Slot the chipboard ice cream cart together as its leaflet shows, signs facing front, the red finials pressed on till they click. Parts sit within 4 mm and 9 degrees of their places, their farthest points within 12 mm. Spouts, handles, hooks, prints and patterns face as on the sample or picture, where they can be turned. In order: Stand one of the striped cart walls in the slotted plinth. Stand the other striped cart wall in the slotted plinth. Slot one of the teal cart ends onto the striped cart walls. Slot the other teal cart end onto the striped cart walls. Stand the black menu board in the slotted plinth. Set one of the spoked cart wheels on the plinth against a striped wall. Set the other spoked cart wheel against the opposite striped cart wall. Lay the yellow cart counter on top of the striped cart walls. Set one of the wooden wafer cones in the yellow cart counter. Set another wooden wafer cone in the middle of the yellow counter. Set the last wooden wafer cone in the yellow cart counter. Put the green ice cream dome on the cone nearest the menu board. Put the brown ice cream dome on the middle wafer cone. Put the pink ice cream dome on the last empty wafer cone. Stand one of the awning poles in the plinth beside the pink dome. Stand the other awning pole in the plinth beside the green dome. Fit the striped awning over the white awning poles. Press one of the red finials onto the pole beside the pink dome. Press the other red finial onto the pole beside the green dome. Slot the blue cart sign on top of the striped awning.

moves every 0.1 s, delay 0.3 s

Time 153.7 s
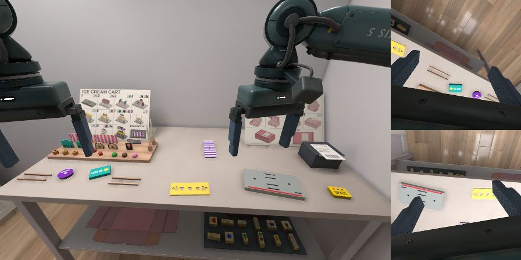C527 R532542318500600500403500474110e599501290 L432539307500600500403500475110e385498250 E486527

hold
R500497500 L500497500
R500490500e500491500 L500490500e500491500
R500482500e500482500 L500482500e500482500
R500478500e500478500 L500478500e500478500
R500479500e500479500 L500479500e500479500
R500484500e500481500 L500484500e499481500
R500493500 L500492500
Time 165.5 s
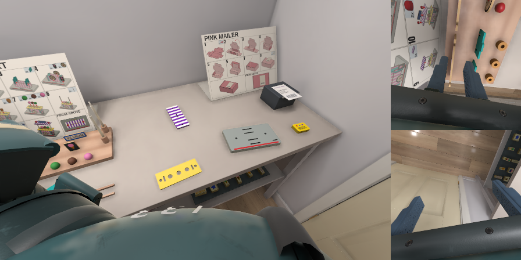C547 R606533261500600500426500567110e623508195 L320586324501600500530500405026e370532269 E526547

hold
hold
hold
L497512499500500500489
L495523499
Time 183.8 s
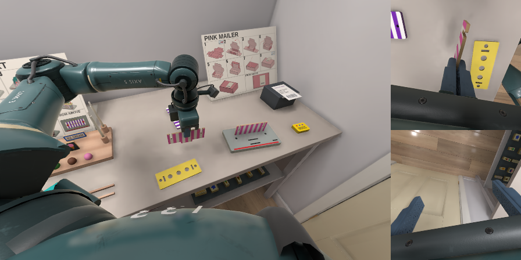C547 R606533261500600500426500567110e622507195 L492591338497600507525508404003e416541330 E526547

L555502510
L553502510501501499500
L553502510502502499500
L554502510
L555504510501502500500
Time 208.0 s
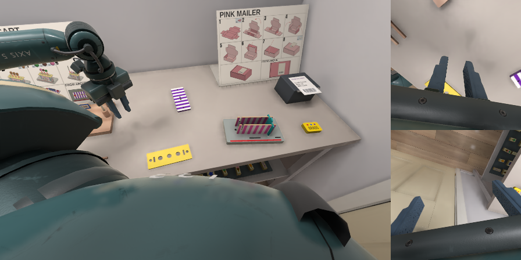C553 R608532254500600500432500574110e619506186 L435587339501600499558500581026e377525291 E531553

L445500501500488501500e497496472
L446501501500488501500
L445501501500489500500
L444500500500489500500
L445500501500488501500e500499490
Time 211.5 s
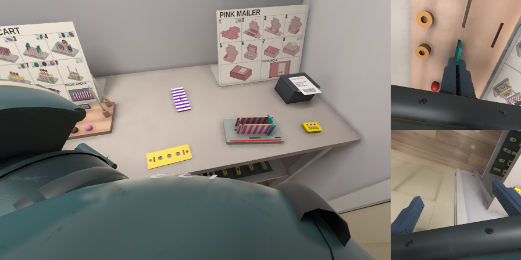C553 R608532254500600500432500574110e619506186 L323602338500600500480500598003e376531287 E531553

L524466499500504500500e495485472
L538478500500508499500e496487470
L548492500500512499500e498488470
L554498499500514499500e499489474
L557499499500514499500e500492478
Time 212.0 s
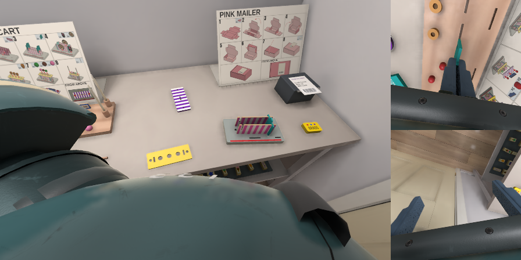C553 R608532254500600500432500574110e619506186 L330587338499600500484500599003e374524279 E531553

L558499499500513499500e500496484
L558499500500513498500
L557499500500513498500
L557499500499513499500
L557499499499513499500e500499503
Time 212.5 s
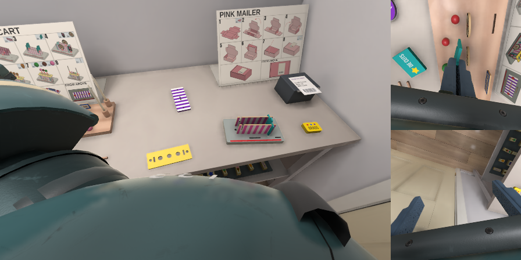C553 R608531254500600500432500574110e619506186 L360585338499600500509500600003e374519266 E531553

L557499499500514499500e500502507
L556499500500514499500e500502512
L556498500500513499500e500504517
L555498499500513499500e501504521
L555498499499513499500e501505525
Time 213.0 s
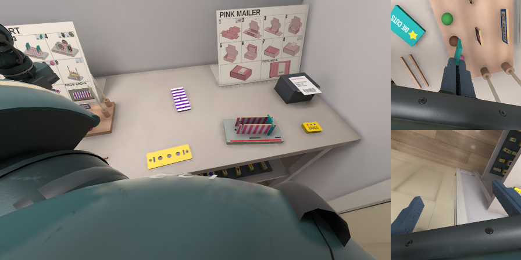C553 R608531254500600500432500574110e619506186 L390584338499600500534501594003e374517265 E531553

L555498500499513499500e503509532
L555498500500513500500e504511535
L555498500500513500500e507513540
L555498499500513500500
L555498500500513499500
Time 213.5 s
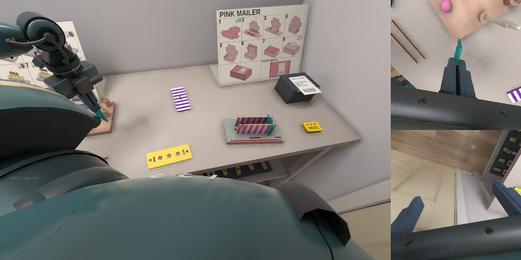C553 R608531254500600500432500574110e619506186 L421583339499600499556501583003e374520278 E531553

L554499500500513499500
L555498500500513500500
L555498500500513500500
L555498501500513500500
L555498500500513500500
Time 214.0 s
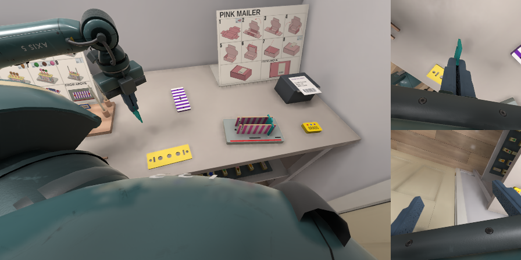C553 R608532254500600500432500574110e619506186 L451582339499600499575501567003e382529303 E531553

L555498500500513500500e550513540
L556498500500514499500
L556498500500514499500
L555498500500513500500
L555498501501513500500
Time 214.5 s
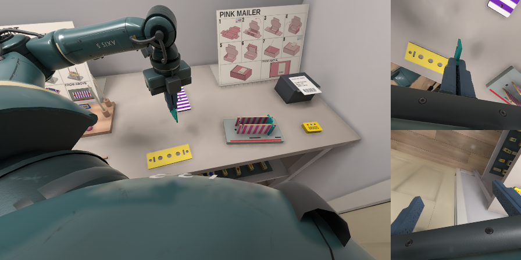C553 R608531254500600500432500574110e619505186 L482581339499600499589501546003e406539329 E531553

L555498500500513499500e554495514
L555498500500513499500e552488510
L555498501501513499500e552489506
L550500501501513499500
L543503501500513499500
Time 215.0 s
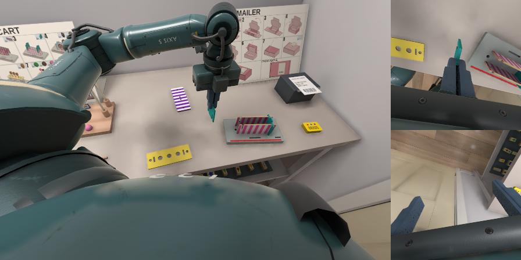C553 R608531254500600500432500574110e619506186 L512580339499600499597502523003e436541341 E531553

L532512501500508499500
L521520500
L510516500
hold
hold
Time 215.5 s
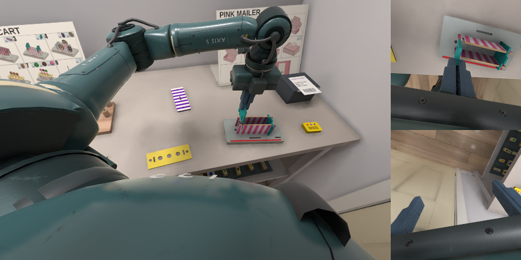C553 R608532254500600500432500574110e619506186 L535583339499600499600501503003e460539342 E531553

hold
L500506500
L500513501501501500500
L500517501
L500517500
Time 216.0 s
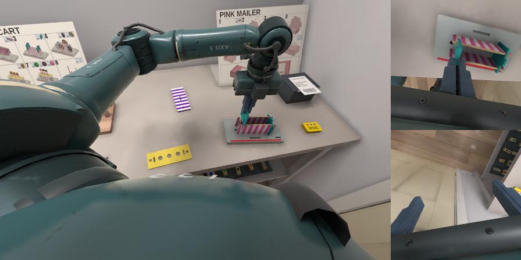C553 R608531254500600500432500574110e619506186 L537586339499600500600501503003e462541342 E531553

L500515500
L499512500
L499513500
L500515500
L500517499
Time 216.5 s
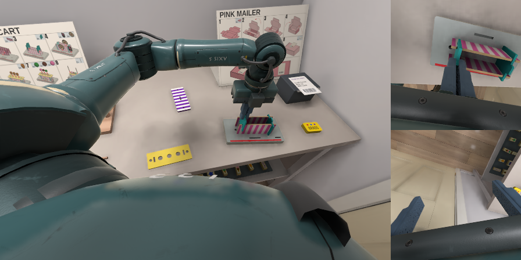C553 R608532254500600500432500574110e619506186 L537593340499600501600501503003e462544341 E531553

L499514499
L499512500
L499511500
hold
L499509500
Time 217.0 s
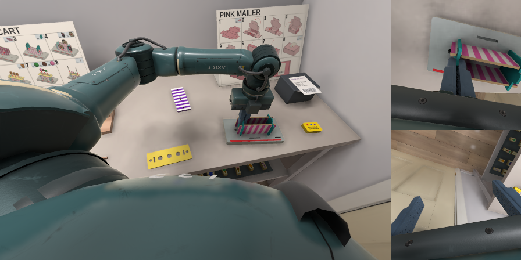C553 R608532254500600500432500574110e619506186 L537600340499600501600500503003e462547341 E531553

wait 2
L499505500
L500501500499500501513
hold
L500500500500500500500
hold
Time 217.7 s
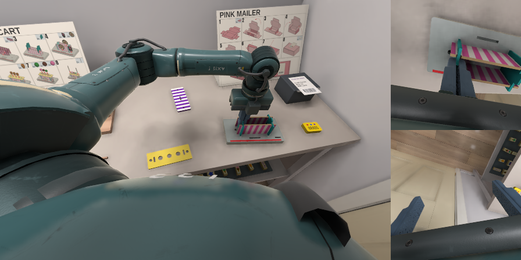C553 R608532254500600500432500574110e619506186 L537600340500600501600500503003e462547341 E531553

L500497500
L500486500
L498472500500500500510
L490463501
L481463501500502500500
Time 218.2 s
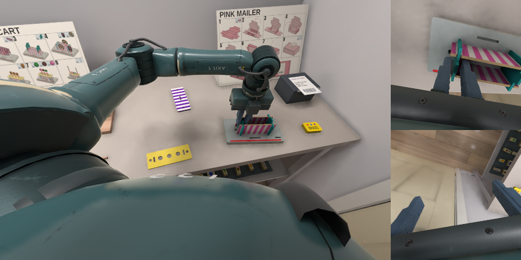C553 R608531254500600500432500574110e619506186 L537599339499600500600501502016e462547341 E531553

L469474502500507500500
L460488503500512500500
L453493504499515501500
L449494503499515501500
L448494503500514500500
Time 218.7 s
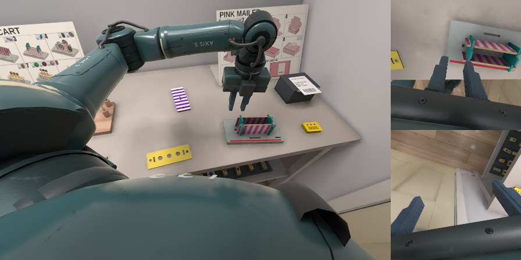C553 R608532254500600500432500574110e619506186 L526583340500600501600500495026e454540343 E531553

L448494503500514500500
L448494504499514501500
L448494504499513501500
L449494503500513500500
L448494504500514500500
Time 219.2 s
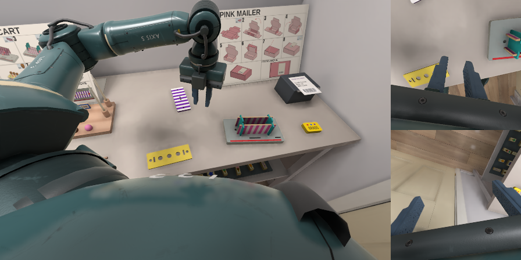C553 R608531254500600500432500574110e619506186 L498579342500600501595500468026e427538339 E531553

L448494504500514501500
L449494504500514501500
L448494504499514500500
L449494504499514500500
L448494504500514500500
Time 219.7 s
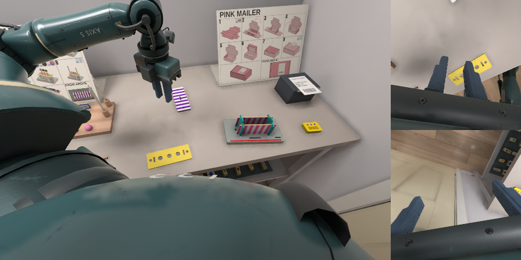C553 R608531254500600500432500574110e619506186 L470576344500600501583501445026e401535325 E531553

L448494504500514500500
L449494505500514501500
L449494505500514501500e483495465
L448494504500514500500e486499466
L447494504500514500500e489497468
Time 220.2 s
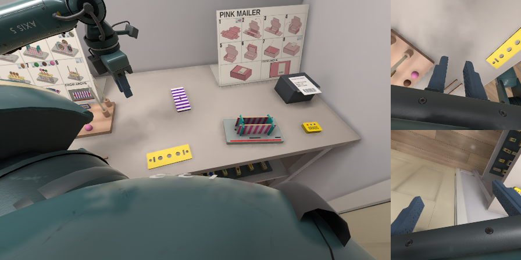C553 R608531254500600500432500574110e619506186 L441572346500600500566500425026e382529303 E531553

L448494505501514501500e492497473
L448493505501514501500
L447493505500514500500
L447495505500515501500
L452497504500515501500
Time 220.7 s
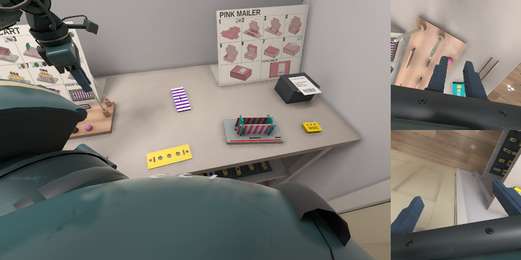C553 R608532254500600500432500574110e619506186 L412569348500600501545501411026e375527285 E531553

L457502504500514501500
L469520503500509500500e499502494
L482540501e499504495
L492549500e499504495
L498550500e500502500
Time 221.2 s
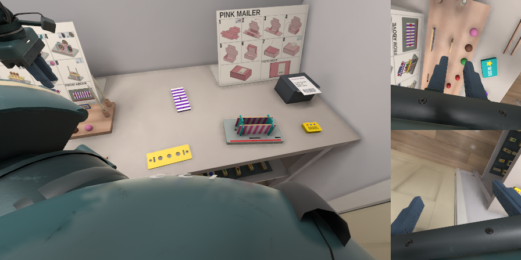C553 R608532254500600500432500574110e619506186 L386568350500600500521500402026e374525277 E531553

L501544500e500501501
L501534500e500502502
L501517500
L500505500
hold
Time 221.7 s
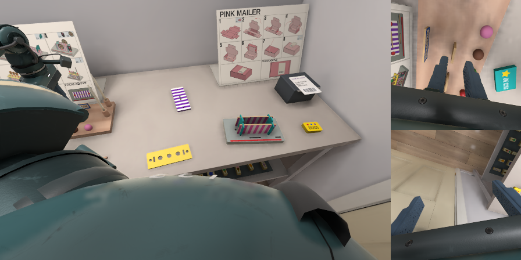C553 R608531254500600500432500574110e619506186 L383593350500600500520500402026e373527276 E531553

hold
L498509501500500500489
L497518503500499500500
L498520502
L499515501
L500507500
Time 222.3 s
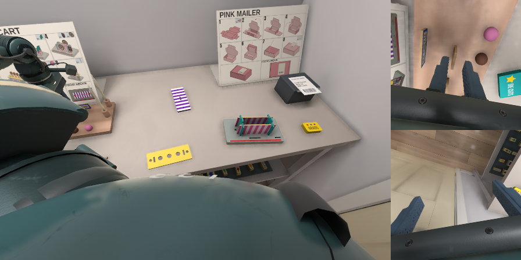C553 R608532254500600500432500574110e619506186 L382599351500600500520500402019e373527277 E531553

hold
L500500500
L500500500500500500485
hold
hold
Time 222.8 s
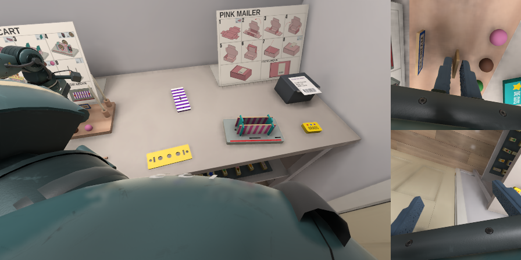C553 R608532254500600500432500574110e619506186 L382604351500600500520500402015e374528279 E531553

L500500500
L500498500
L500485500
L501470500
L504458499e499499493
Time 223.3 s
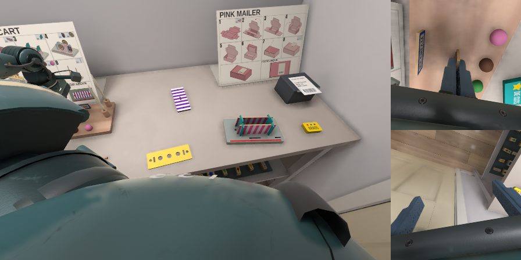C553 R608532254500600500432500574110e619506186 L382604351500600500520500402003e374528279 E531553

L511454498e499501493
L528467494e500499498
L544484490499501500500e500500501
L552495487498502499500e501502507
L554499487498502499500
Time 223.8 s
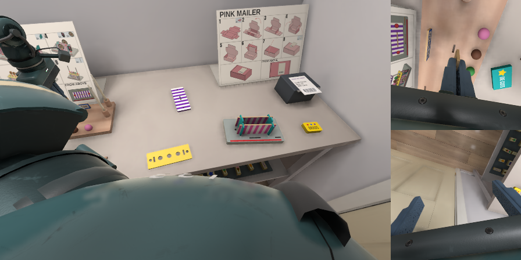C553 R608531254500600500432500574110e619506186 L386585350500600501521501402003e373527276 E531553

L554501487
L554501487499502499500
L554500487498502499500
L554500487
L554500487498501499500
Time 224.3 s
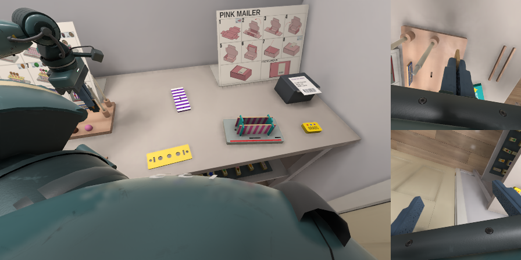C553 R608532254500600500432500574110e619506186 L414583344500600499518499402003e374527280 E531553

L553500487499502499500
L553501487499502500500
L552500488499501500500
L553500489498501499500
L554500490
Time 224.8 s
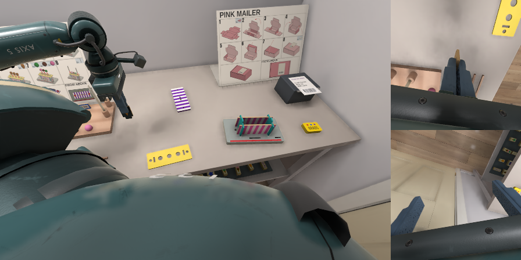C553 R608532254500600500432500574110e619506186 L444583337500600496515496401003e379529297 E531553

L554500492499501500500e541507546
L554500494499502500500e547504543
L554500496
L555501497499501499500
L555500499499502499500
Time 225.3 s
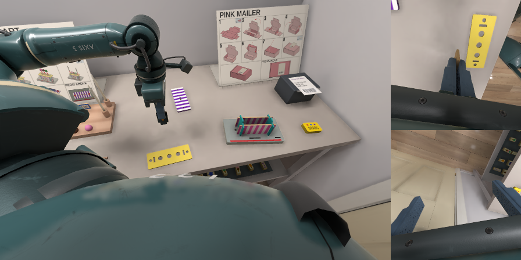C553 R608532254500600500432500574110e619506186 L474583332500600494512494401003e397534322 E531553

L555500500
L555500501499501499500
L555500501499501499500
L556500502499502499500
L555501502e553496504
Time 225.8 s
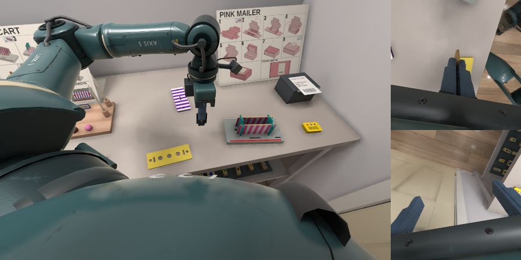C553 R608531254500600500432500574110e619506186 L504583331500600492510492401003e426536339 E531553

L555500502500501499500e554497499
L556499502500502499500e554498495
L555500502
L555501502500501499500
L556500503500502499500
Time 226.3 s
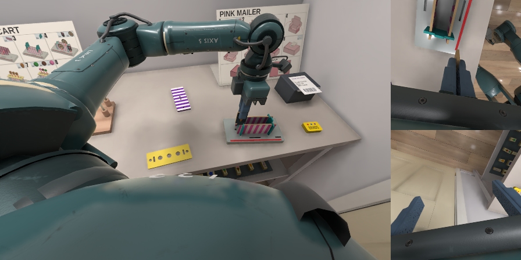C553 R608532254500600500432500574110e619506186 L535583331501599489507489401003e457537343 E531553

L554504503499502499500
L544518503
L531532502
L516538502
L504533502
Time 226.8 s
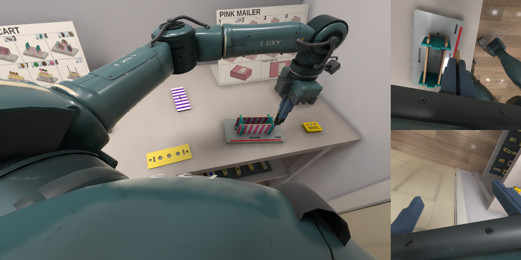C553 R608531254500600500432500574110e619506186 L564585332501599487504487401003e486535334 E531553

L499520502
L499507501
hold
hold
L500503499500501500500
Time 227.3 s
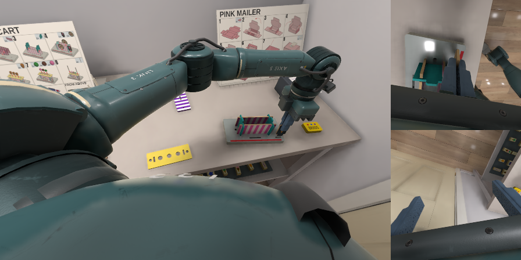C553 R608531254500600500432500574110e619506186 L570600332501599488504487401003e495542328 E531553

L499505497
L499505497
L500504499
L500503501
L500502502
L500502503
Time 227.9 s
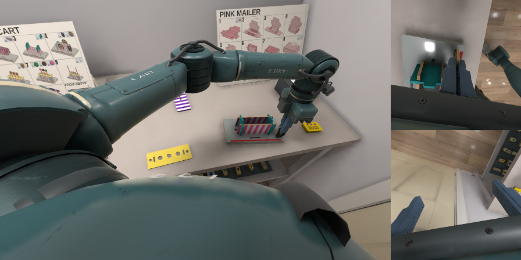C553 R608531254500600500432500574110e619506186 L570601331501599488503488401003e495543328 E531553

L500502502501500500500
L500503499507500500500
L500503496512500500500
L500505496509501501500
L500507498
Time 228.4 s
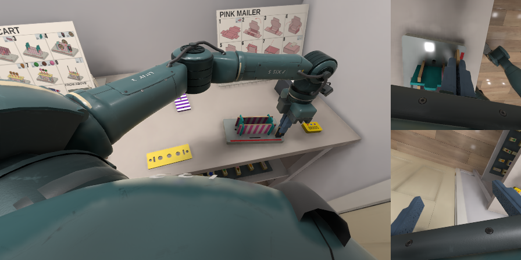C553 R608531254500600500432500574110e619506186 L570602332501599488503488401003e495543328 E531553

L499508499
L499507500
L499508500
hold
hold
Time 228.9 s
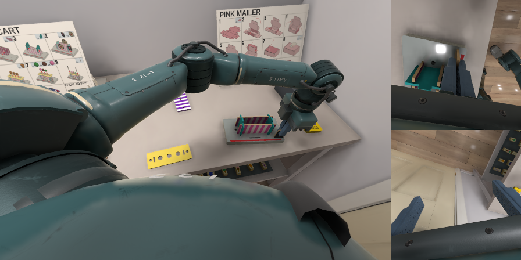C553 R608531254500600500432500574110e619506186 L570604331500600500503500400003e495543328 E531553

L499504499
L500501499500500500513
L500500499
hold
L500499500
L500497500
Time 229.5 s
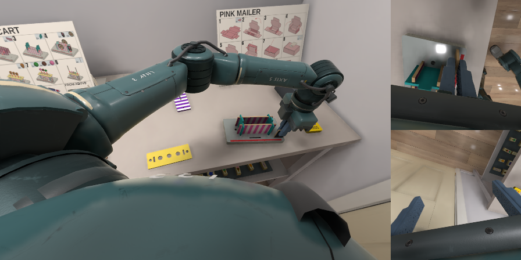C553 R608531254500600500432500574110e619506186 L570604331500600500503500400010e495543328 E531553

L499485500
L496473501500499500510
L481470502
L465476502
L452485502499499500500
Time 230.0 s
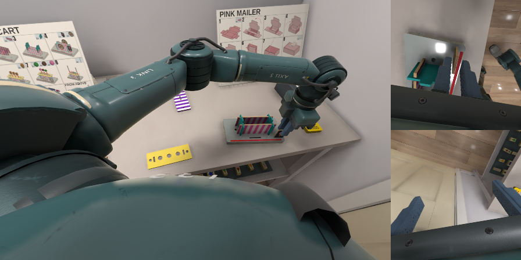C553 R608531254500600500432500574110e619506186 L570600331500600500503500400016e494541328 E531553

L447495502
L445500503499499501500
L445501503499499501500
L445500502
L445500502500499501500
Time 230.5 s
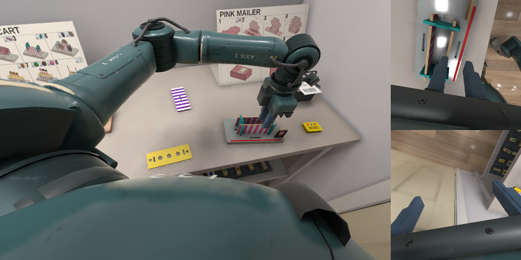C553 R608531254500600500432500574110e619506186 L548591332501600500504500400026e475537339 E531553

L445500502500498501500
L445501503
L445501503499499500500
L446500502499499500500
L446500502
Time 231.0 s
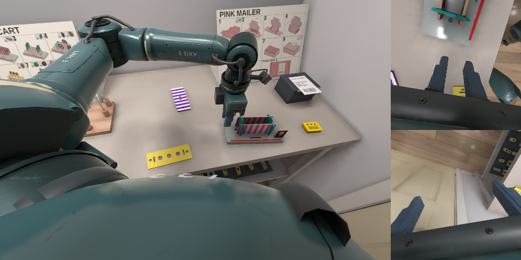C553 R608531254500600500432500574110e619506186 L518590334500600501507501400026e446537343 E531553

L447500503499499501500
L446500503499498501500
L447500503
L447499503500499500500
L448499503500499500500
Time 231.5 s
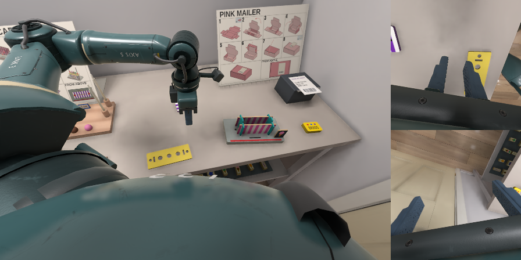C553 R608531254500600500432500574110e619506186 L489590335501600500509500400026e416536335 E531553

L447500503
L447500504500499501500
L448500504
L448500504500498500500
L447500504e477494453
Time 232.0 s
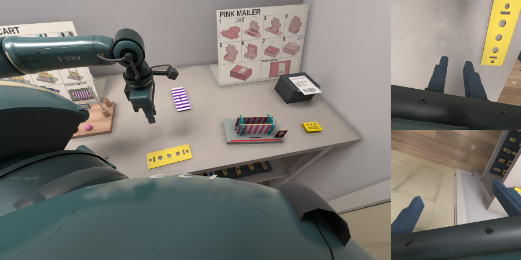C553 R608531254500600500432500574110e619506186 L459590337500600500511500401026e390533314 E531553

L446499504501499500500
L447500504501499501500
L447500504500499501500
L448500504500499500500e494499468
L447500504500499500500
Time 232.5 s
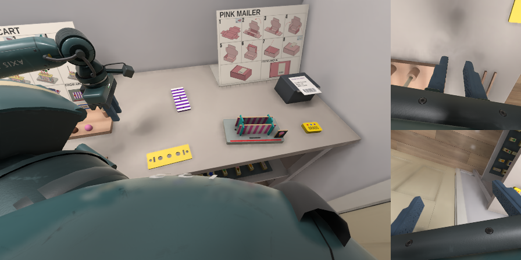C553 R608531254500600500432500574110e619506186 L429590339501600500513500401026e376529288 E531553

L447500504500499501500
L446500504500499501500
L446499504500499501500e499500485
L446500504500499501500e500501491
L445500504501499501500e500500495
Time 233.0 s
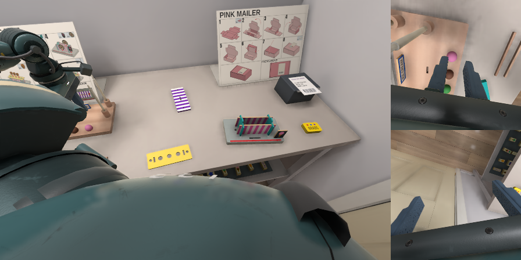C553 R608532254500600500432500574110e619506186 L400590340500600500515500401026e373527271 E531553

L446499505501499501500e500501498
L446499504500498500500e500501502
L446501504e500503509
L446501504500499501500e500503513
L448504504e501504514
